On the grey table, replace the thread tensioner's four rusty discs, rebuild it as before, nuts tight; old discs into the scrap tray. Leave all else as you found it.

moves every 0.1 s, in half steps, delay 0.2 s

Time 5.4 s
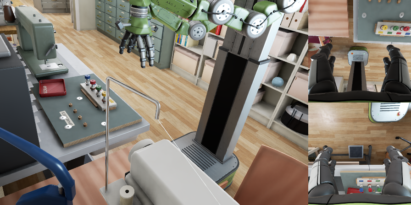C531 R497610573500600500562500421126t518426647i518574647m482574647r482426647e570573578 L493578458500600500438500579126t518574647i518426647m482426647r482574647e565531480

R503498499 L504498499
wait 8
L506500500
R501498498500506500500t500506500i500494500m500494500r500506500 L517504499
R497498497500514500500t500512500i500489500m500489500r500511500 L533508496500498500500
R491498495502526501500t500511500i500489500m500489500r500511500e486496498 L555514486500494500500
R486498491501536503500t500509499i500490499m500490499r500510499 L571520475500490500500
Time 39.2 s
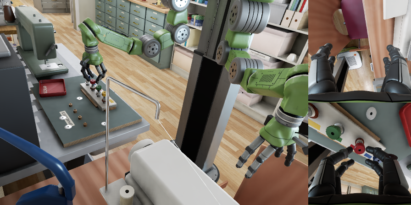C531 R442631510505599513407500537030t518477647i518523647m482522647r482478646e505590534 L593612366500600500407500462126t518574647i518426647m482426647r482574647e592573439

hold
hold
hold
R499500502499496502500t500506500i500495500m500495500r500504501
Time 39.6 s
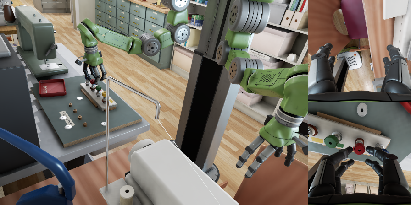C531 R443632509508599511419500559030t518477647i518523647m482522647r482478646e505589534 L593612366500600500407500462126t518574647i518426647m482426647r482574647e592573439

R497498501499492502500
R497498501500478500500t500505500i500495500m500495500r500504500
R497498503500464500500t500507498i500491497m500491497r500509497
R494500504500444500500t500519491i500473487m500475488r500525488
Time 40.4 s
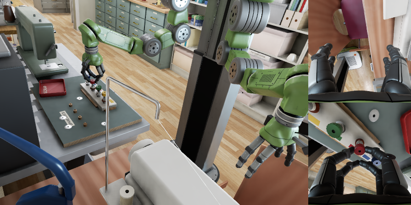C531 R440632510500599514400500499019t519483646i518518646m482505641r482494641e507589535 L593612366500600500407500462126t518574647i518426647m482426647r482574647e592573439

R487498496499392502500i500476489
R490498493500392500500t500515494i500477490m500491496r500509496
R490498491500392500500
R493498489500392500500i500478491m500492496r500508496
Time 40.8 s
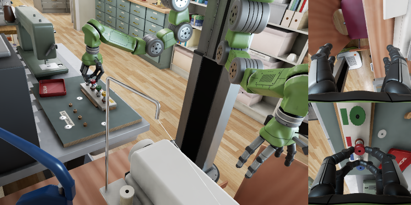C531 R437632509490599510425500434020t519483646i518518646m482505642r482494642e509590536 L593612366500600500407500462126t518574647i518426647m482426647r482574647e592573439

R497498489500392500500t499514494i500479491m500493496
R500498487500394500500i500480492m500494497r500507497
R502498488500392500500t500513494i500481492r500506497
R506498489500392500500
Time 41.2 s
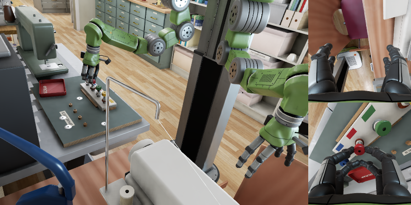C531 R436632506486599500498500400020t519482646i518518646m482505642r482494642e512589538 L593612366500600500407500462126t518574647i518426647m482426647r482574647e592573439

R507498490500392500500t500514495i500480492m500493497r500507497
R511498491499392502500t499516493i500477490m500490495r500510495
R513498494499392502500t499517492i500475488m500488494r500511494
R514498496500392500500t500517493i500476489m500489495e488490498
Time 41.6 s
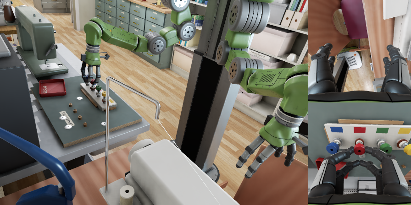C531 R437632502490599490571500430020t519482646i518518646m482505642r482494642e512587539 L593612366500600500407500462126t518574647i518426647m482426647r482574647e592573439

R515498499500392500500m500490495r500510495e485496495
R515498500500392500500e485492495
R515496505500392500500e485490495
R515498507500390500500
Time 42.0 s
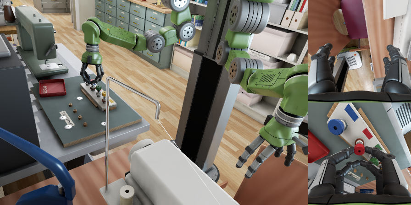C531 R440632501500599486600500504020t519482646i518518646m482505642r482494642e511585539 L593612366500600500407500462126t518574647i518426647m482426647r482574647e592573439

R513498511502390501500e485488493
R511498512499390502500e488490492 Le500502500
R508498513500392500500t499516493i501478490m500491495
R506496514500392500500r500509496e490488493
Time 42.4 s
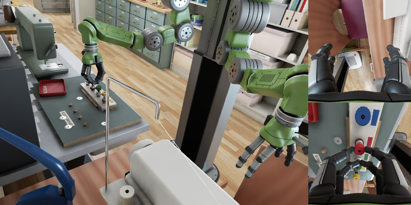C531 R443632503510599491565500576020t519482646i518518646m482505642r482494642e507582538 L593612366500600500407500462126t518574647i518426647m482426647r482574647e592573439

R503496516500392500500e494500494
R501496517500392500500e497494495
R497494516500394500500e499488496 Le500500500
R496494511500408500500
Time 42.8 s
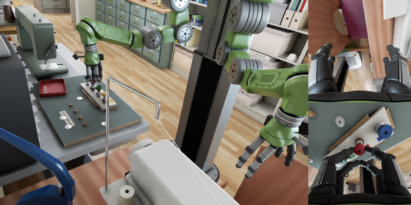C531 R444631506514599501488500599020t518482646i518518646m482505642r482494642e506580536 L593612366500600500407500462126t518574647i518426647m482426647r482574647e592574439

R497496510500430500500e503498497
R498498506499460502500
hold
hold
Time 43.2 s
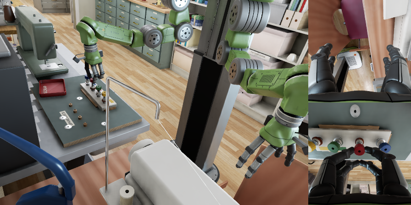C531 R443630508510599509433500575020t518482646i518518646m482505642r482494642e506578535 L593612366500600500407500462126t518574647i518426647m482426647r482574647e592574439

hold
R501496503
R501492503
R501486503
R498480499500502500500
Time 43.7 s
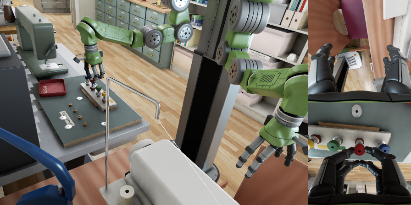C531 R443630508510599509432500573020t518482646i518518646m482505642r482494642e506578535 L593612366500600500407500462126t518574647i518426647m482426647r482574647e592574439

R485482489500514500500
R468486475501532498500
R450494459500558500500e440488472
R438500446500582500500e431492467 Le500498500
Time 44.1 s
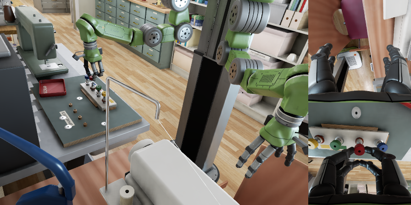C531 R442627507510599509435500576020t518482646i518518646m482505642r482494642e504576534 L593612366500600500407500462126t518574647i518426647m482426647r482574647e592574439

R431508440499592502500
R429516439499594502500
R431524442497594501500t501516493i499477490m500490495r500510495
R432534444497594503500
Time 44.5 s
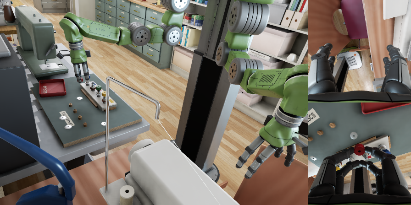C531 R427628494514599502493499600020t518482646i518518646m482505642r482494642e485576525 L593612365500600500407500462126t518574647i518426647m482426647r482574647e592573439

R439546453499594504500
R451552463499590504500
R470552476497568503500
R485548487497544503500
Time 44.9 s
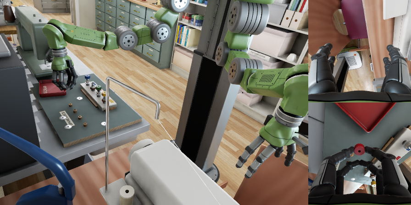C531 R414635483513599493553499585020t519482646i518518646m482505642r482494642e476580521 L593612366500600500407500462126t518574647i518426647m482426647r482574647e592573439

R495538496499522504500
R499528502
R501516503
R501510503
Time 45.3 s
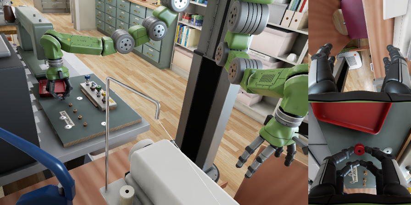C531 R410645479509599489580500561020t519482646i518518646m482505642r482494642e474584520 L593612366500600500407500462126t518574647i518426647m482426647r482574647e592573439

hold
hold
hold
Rt500508497i500488496m500495498r500505498
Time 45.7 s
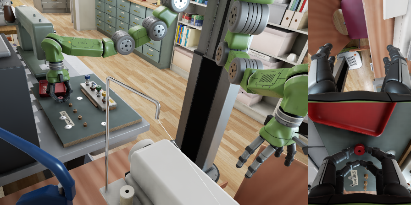C531 R409648479508599489580500560020t519482646i518518646m482505642r482494642e474585520 L593612366500600500407500462126t518574647i518426647m482426647r482574647e592573439

Rt500501500i500499500m500499500r500501500
Rt500499500i500501500m500501500r500499500
Rt500499500i500502500m500501500r500498500
Rt500498500i500502500m500502500r500498500
Rt500498500i500503500m500503500r500498500
Rt500497500i500504500r500497500
Rr500498500
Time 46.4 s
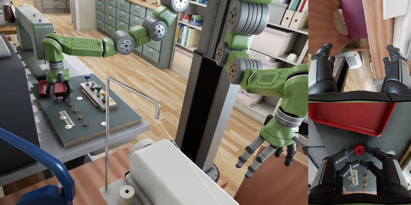C531 R409648479508599489580501561025t519479646i518520646m482507642r482491642e474585520 L593612366500600500407500462126t518574647i518426647m482426647r482574647e592573439

Rt500497499i500503500
hold
R502496501t500500499
R502490501t500502501
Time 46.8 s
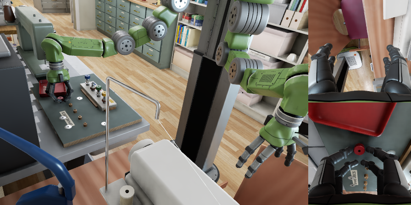C531 R409648479508599489580501561031t519476646i518523646m482510642r482489642e474585520 L593612366500600500407500462126t518574647i518426647m482426647r482574647e592573439

R501480503t500502501i500500501m500507502r500495502
R501470503502500501500i500499501m500510503r500492503
R505462504m500510503r500491503
R509452505502500501500t500499500m500507502r500493502
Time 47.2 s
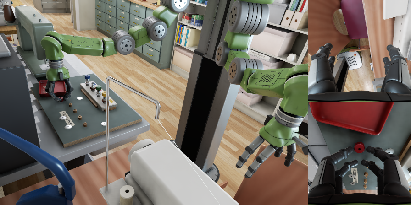C531 R409645479508599489580501560030t519478646i518524646m482513643r482487643e474585520 L593612366500600500407500462126t518574647i518426647m482426647r482574647e592573439

R521446513503500503500m500505501r500495501
R538440525503500503500m500503501r500497501
R553446538504500501500
R565456546504500501500
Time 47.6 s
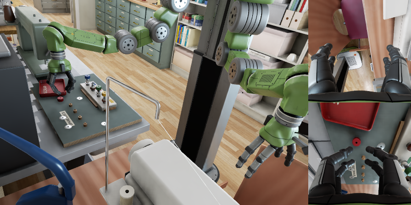C531 R414632482505599491580501560030t519477646i518523647m482522646r482478646e479584521 L593612366500600500407500462126t518574647i518426647m482426647r482574647e592573439

R574472551504500501500
R578484552506500500500
R574496551506500500500
R569506547506500500500
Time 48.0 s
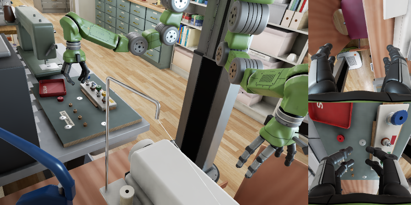C531 R427626491503600493580502560030t519477646i518523647m482523646r482477647e489587527 L593612366500600500407500462126t518574647i518426647m482426647r482574647e592573439

R558516542504500499500
R545526531504498501500
R527534519504500501500
R512536508504500499500
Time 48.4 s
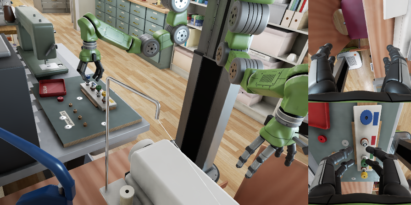C531 R441628501501600496580502561030t519477646i518523647m482523646r482477647e506591535 L593612366500600500407500462126t518574647i518426647m482426647r482574647e592573439

R501534503504500501500
R499528502
R501520503502500501500
R501512503
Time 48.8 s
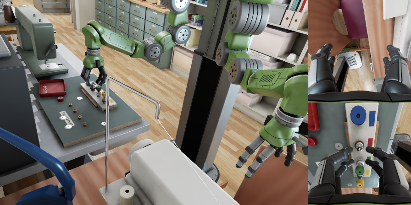C531 R443635502500600499580501560030t519477646i518523647m482523646r482477647e508595536 L593612366500600500407500462126t518574647i518426647m482426647r482574647e592573439

R501506503
hold
R502500501
hold
hold
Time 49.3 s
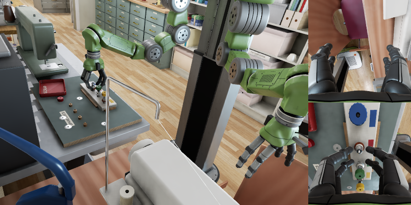C531 R443637502500600500580500560030t519477646i518523647m482523646r482477647e509597536 L593612366500600500407500462126t518574647i518426647m482426647r482574647e592573439

Rt500505500i500494500m500495500r500505500
Rt500511500i500488500m500489500r500511500
Rt500509500i500492500m500492500r500508500
Rt500503499i500493498m500494498r500506498
Rt499500500i500499500m500498500r500502500
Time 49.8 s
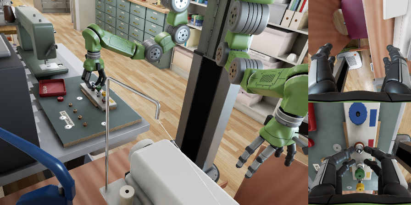C531 R443637502500600500580500561016t519484646i518516647m482516647r482484647e509597536 L593612366500600500407500462126t518574647i518426647m482426647r482574647e592573439

Rt499502500i500496499m500498500r500503500
Rt500508498i500491497m500492498r500508498
Rt500511496i500484493m500486494r500514494
R501496503t500511495i500483492m500486493r500513493
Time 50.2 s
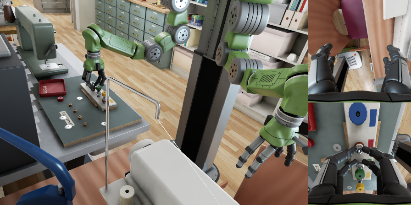C531 R443637502500600500580500561011t518486647i518513647m482511646r482489646e509597536 L593612366500600500407500462126t518574647i518426647m482426647r482574647e592573439

R501490503t500511495i500483492m500490495r500510495
R499480502i500483493m500491496
R499472502
R501466503
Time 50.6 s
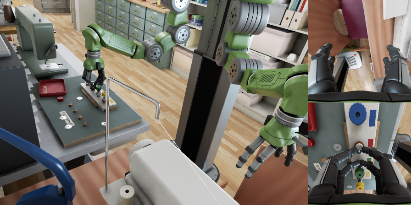C531 R443635502500600499580500561008t518488646i518512646m482506643r482494643e508595536 L593612366500600500407500462126t518574647i518426647m482426647r482574647e592573439

R501462503
R495464509
R484466524
R469472543
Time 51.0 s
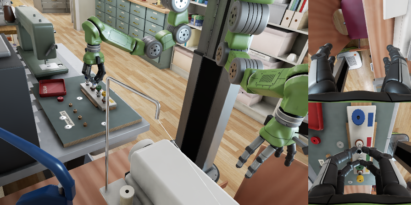C531 R443629502500600499580500561008t518488646i518511646m482506643r482494643e508592535 L593612366500600500407500462126t518574647i518426647m482426647r482574647e592573439

R457482562
R447494573
R443506578
R446518577
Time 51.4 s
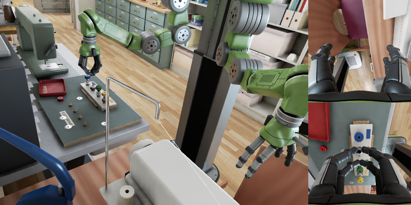C531 R435624512500600499580500561008t518488646i518511646m482506643r482494643e504587537 L593612366500600500407500462126t518574647i518426647m482426647r482574647e592573439

R449530574
R454540565501500503500
R461552555
R473558538
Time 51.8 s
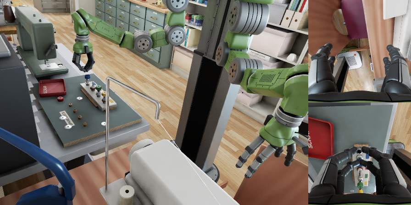C531 R423629529501600499580500560008t518488646i518511646m482506643r482494643e496587541 L593612366500600500407500462126t518574647i518426647m482426647r482574647e592573439

R487556521
R495548509
R499540502
R502532501
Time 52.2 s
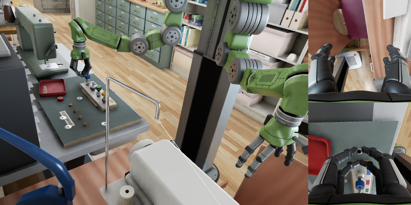C531 R417641536500600500580500561008t518488646i518511646m482506643r482494643e493592543 L593612366500600500407500462126t518574647i518426647m482426647r482574647e592573439

R503524499
R502518501
R502512501
R502506501
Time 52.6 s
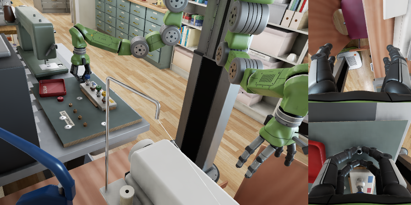C531 R417648536500600500580500560008t518488646i518511646m482506643r482494643e493596543 L593612366500600500407500462126t518574647i518426647m482426647r482574647e592573439

hold
hold
R499500502500500500500
hold
hold
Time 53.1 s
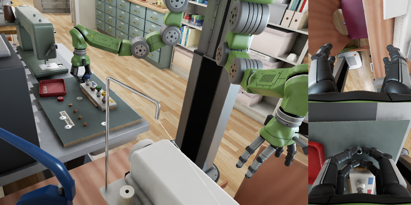C531 R417648536499600500580501560008t518488646i518511646m482506643r482494643e494596543 L593612366500600500407500462126t518574647i518426647m482426647r482574647e592573439

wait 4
Rm500492496
Ri500485494r500508497
Rt500505498i500493497m500497498r500503498
Rt500499500i500500501m500501500r500499500
Ri500501500m500502500r500498500
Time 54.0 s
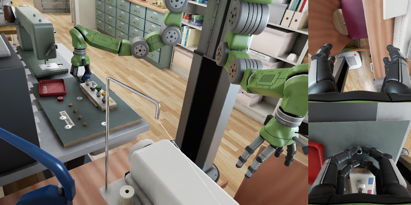C531 R417648536499600500580501560008t518487646i518511646m482506643r482494644e494596543 L593612366500600500407500462126t518574647i518426647m482426647r482574647e592573439

Rt500499500i500502500m500503500r500497500
Rt500499500i500503500m500503500r500497500
Rt500497500i500504500m500504500r500496500
Rt500493500i500509500m500509502r500491502
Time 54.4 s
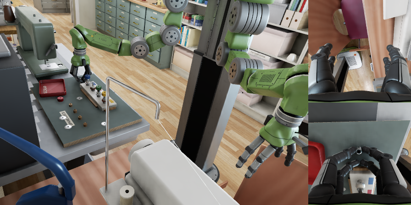C531 R417648536499600500580501561012t518485646i518513646m482509643r482491644e494596543 L593612366500600500407500462126t518574647i518426647m482426647r482574647e592573439

Rt500491500i500510500m500509502r500490502
Rt500492500i500510500m500508502r500492502
Rt500494500i500507501
R502498501t500499500i500503501m500503501r500497501
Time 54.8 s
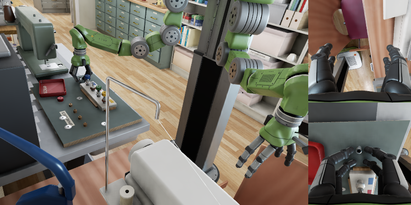C531 R417648536499600500580501560026t518478646i518520646m482517645r482483645e494596543 L593612366500600500407500462126t518574647i518426647m482426647r482574647e592573439

Rt500509498i500488497m500489497r500511497
R502492501t500524491i500468486m500469485r500531485
R502484501t500534482i500454471m500455470r500545470
R502478501t500493504i500510505m500513505r500487505
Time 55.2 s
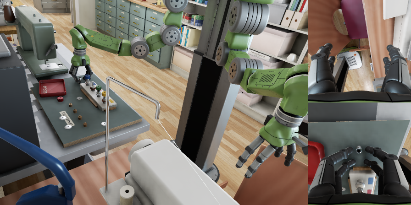C531 R417648536499600500580500560020t518481645i518517645m482514644r482486644e494596543 L593612366500600500407500462126t518574647i518426647m482426647r482574647e592573439

R502474501t500491504i500515506r500484506
R502464501t500490504i500517506
R506450496t500495501i500509502
R514434482t501500500i500501500
